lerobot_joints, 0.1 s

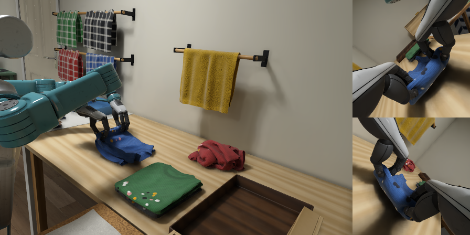R joints 127 -3 -110 96 91 -115 161, 508 -64 71, 8 -20 -98, 35 -91 21, 5, tips 17 40 122, 21 60 125, 5 60 125. L joints 102 9 -78 53 119 -67 -61, 626 -52 71, -3 -21 -98, 12 97 -21, 4, tips 16 -40 123, 20 -59 125, 5 -58 125. Torso joints 115. Base. Camera -78 -877 462, 77 57 -28, 61 -79 8
{"right_j1.pos": 127.2, "right_j2.pos": -2.8, "right_j3.pos": -109.9, "right_j4.pos": 96.1, "right_j5.pos": 91.2, "right_j6.pos": -115.1, "right_j7.pos": 160.7, "right_grip.pos": 5, "right_thumb_x.pos": 17.1, "right_thumb_y.pos": 39.5, "right_thumb_z.pos": 122.4, "right_index_x.pos": 21.2, "right_index_y.pos": 59.6, "right_index_z.pos": 124.8, "right_middle_x.pos": 4.7, "right_middle_y.pos": 59.8, "right_middle_z.pos": 124.8, "left_j1.pos": 102.5, "left_j2.pos": 8.6, "left_j3.pos": -77.7, "left_j4.pos": 53.0, "left_j5.pos": 119.5, "left_j6.pos": -67.3, "left_j7.pos": -60.7, "left_grip.pos": 4, "left_thumb_x.pos": 15.9, "left_thumb_y.pos": -39.7, "left_thumb_z.pos": 122.6, "left_index_x.pos": 20.3, "left_index_y.pos": -59.1, "left_index_z.pos": 124.8, "left_middle_x.pos": 4.5, "left_middle_y.pos": -57.5, "left_middle_z.pos": 124.7, "t1.pos": 115.3, "forward.pos": 0.0, "left.pos": 0.0, "turn_left.pos": 0.0}

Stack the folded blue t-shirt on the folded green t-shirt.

{"right_j1.pos": 131.2, "right_j2.pos": -1.5, "right_j3.pos": -109.5, "right_j4.pos": 96.9, "right_j5.pos": 93.9, "right_j6.pos": -115.1, "right_j7.pos": 158.7, "right_grip.pos": 0, "right_thumb_x.pos": 17.8, "right_thumb_y.pos": 55.9, "right_thumb_z.pos": 115.6, "right_index_x.pos": 20.5, "right_index_y.pos": 46.0, "right_index_z.pos": 119.7, "right_middle_x.pos": 4.9, "right_middle_y.pos": 53.5, "right_middle_z.pos": 122.0, "left_j1.pos": 105.0, "left_j2.pos": 7.2, "left_j3.pos": -77.2, "left_j4.pos": 51.6, "left_j5.pos": 120.1, "left_j6.pos": -68.8, "left_j7.pos": -59.1, "left_grip.pos": 0, "left_thumb_x.pos": 17.8, "left_thumb_y.pos": -57.7, "left_thumb_z.pos": 115.4, "left_index_x.pos": 19.8, "left_index_y.pos": -46.1, "left_index_z.pos": 119.7, "left_middle_x.pos": 4.7, "left_middle_y.pos": -51.1, "left_middle_z.pos": 121.8, "t1.pos": 116.4, "forward.pos": -0.1, "left.pos": 0.1, "turn_left.pos": 0.0}
